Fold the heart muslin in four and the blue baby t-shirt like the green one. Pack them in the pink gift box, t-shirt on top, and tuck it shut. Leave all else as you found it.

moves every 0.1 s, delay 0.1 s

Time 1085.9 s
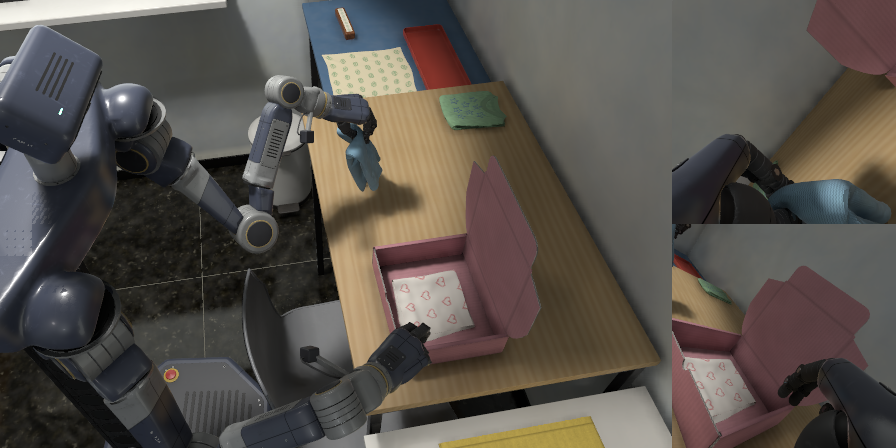C551 R528742373529590533560456567068t515505625i523588625m506589626r490540566l479539560e439754327 L512735509530593522405531496000t516464625i525449626m507450626r489457556l478458551e451749452

L499499500
hold
hold
hold
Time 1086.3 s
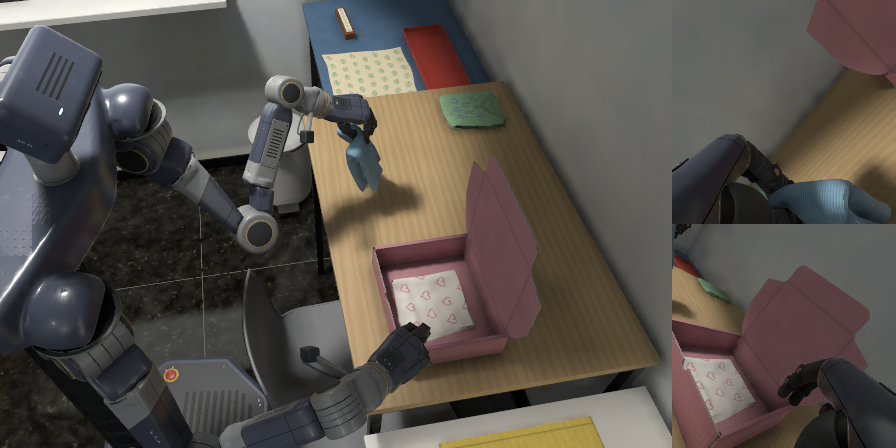C551 R528742373529590533560456567068t515505625i523588625m506589626r490540566l479539560e439754327 L513735509530593522405531496000t516464625i525449626m507450626r489457556l478458551e451749452

hold
hold
hold
hold
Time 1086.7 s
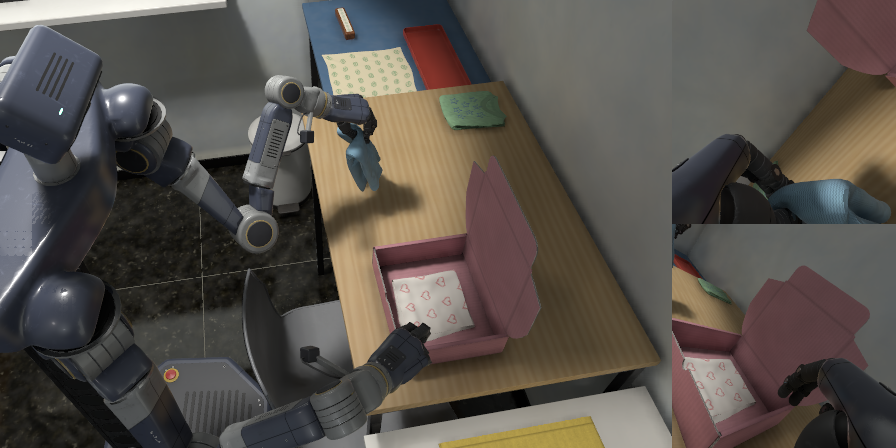C551 R528742373529590533560456567068t515505625i523588625m506589626r490540566l479539560e439754327 L513735509530593522405531496000t516464625i525449626m507450626r489457556l478458551e451749452

hold
hold
L502499500500504501500
L504499500500509502500
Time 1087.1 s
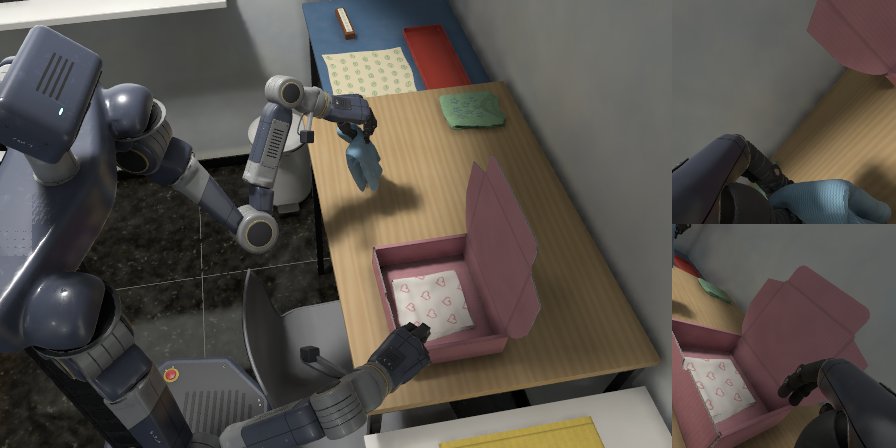C551 R528742373529590533560456567068t515505625i523588625m506589626r490540566l479539560e439754327 L513735509530593522405531497000t516464625i525449626m507450626r489457556l478458551e451749452

L506499501500512503500
L508499501501515503500
L509499501501516503500
L509499501501516503500e514485513
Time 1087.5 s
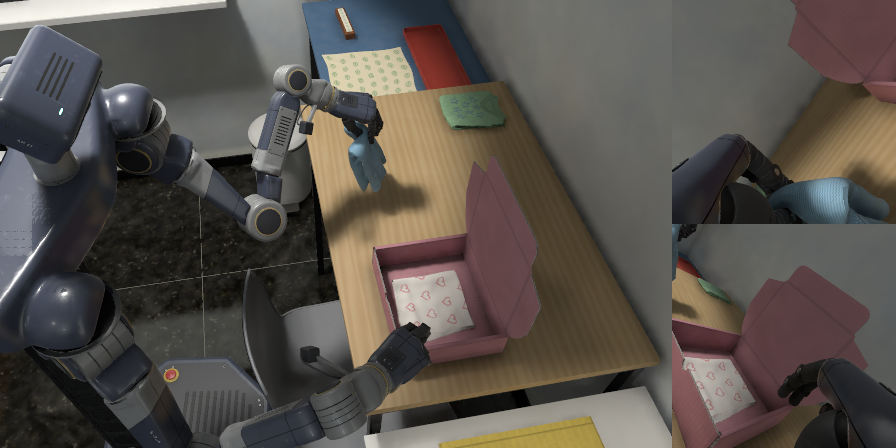C551 R528742373529590533560456567068t515505625i523588625m506589626r490540566l479539560e439754327 L516735509529594517405527516000t516463625i525449626m507450626r489457556l478458551e455746457

L508498501501516503500
L508498500501516503500
L508499500502516503500
L509500499502516503500
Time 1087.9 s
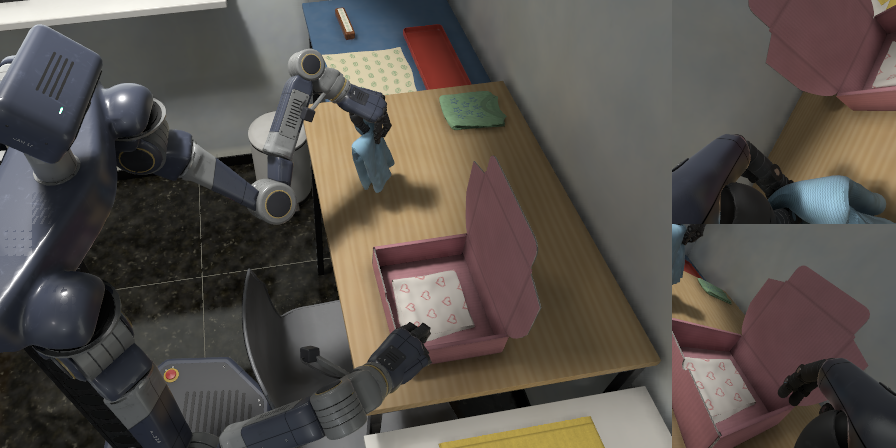C551 R528742373529590533560456567068t515505625i523588625m506589626r490540566l479539560e439754327 L520734510528595512411522539000t516463625i525449626m506450626r489457556l478458551e460740464

L509500499502516503500
L508500499502516503500
L507500498502516502500
L507501498502516502500
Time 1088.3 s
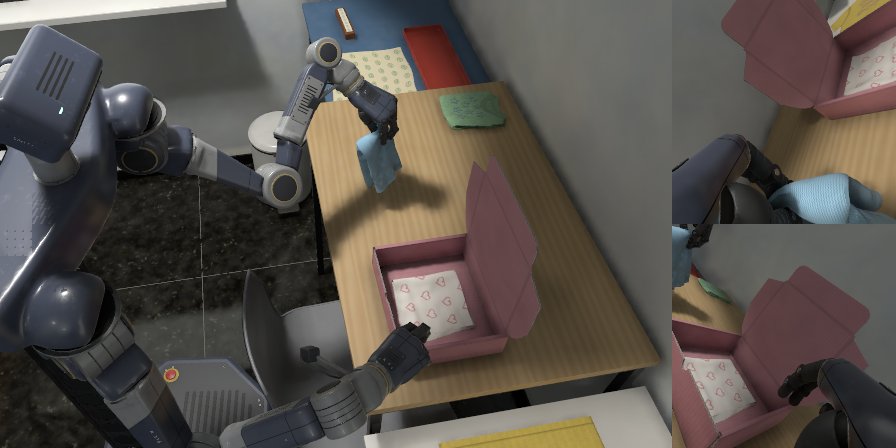C551 R528742373529590533560456567068t515505625i523588625m506589626r490540566l479539560e439754327 L525735509526596508422516561000t516463625i525449626m506450626r489457556l478458551e464734470

L507502498502516502500
L508501497503516502500
L508501497503516502500
L507502496503515502500
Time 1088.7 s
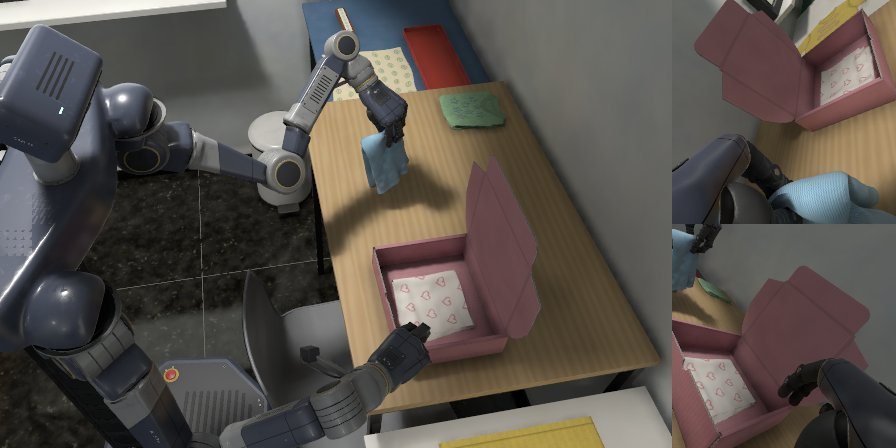C551 R528742373529590533560456567068t515505625i523588625m506589626r490540566l479539560e439754327 L528736508524597506439511578000t516463625i525449626m506450626r489457556l478458551e466729476

L507503496503515502500
L507503495504516502500
L507504494504516502500
L507505492505515502500
